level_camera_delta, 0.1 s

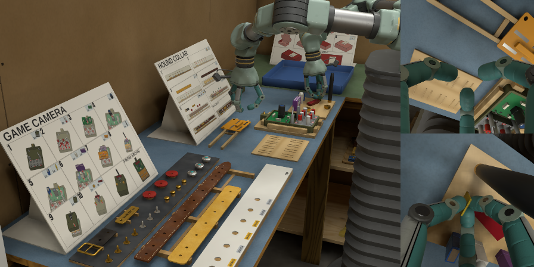R 477 626 1913, 19 98 -8, -41 0 -91, 4, tips 0 -10 147, 8 5 148, -8 5 148. L 139 551 1532, 0 100 0, -58 0 81, 27, tips 0 22 133, 18 -10 132, -18 -11 133. Base. Camera 663, 0 38 92, 100 0 0

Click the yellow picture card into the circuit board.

R500500500500500500496t500504498i495497497m505497497 L500500500500500500501t500500501i500500499m500500500 B500500500
